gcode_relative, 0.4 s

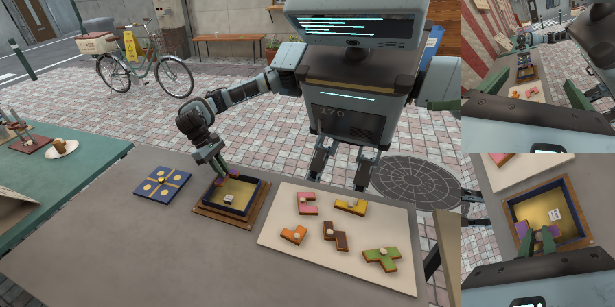R 543 -274 94, -1 51 -86, 100 3 0, 17. L 338 225 347, 11 -97 -23, -90 0 -43, 110. Camera 1006 156 651, -61 -51 -61, -57 81 -11

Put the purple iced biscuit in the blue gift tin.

T1 G91 G1 X3.0 Y-12.4 Z-12.5 A-0.2 B-0.4 C0.6 S13.0
